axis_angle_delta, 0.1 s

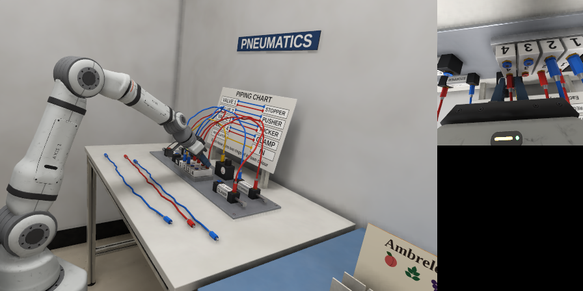R 651 -206 897, 57 -37 -73, 56 83 1, 20. Base. Camera -343 -658 1240, 90 37 -24, 40 -91 11

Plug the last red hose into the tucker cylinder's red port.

position: -0.4 0.2 0.3; gripper: 2.8
base: 0.0 0.0 0.0
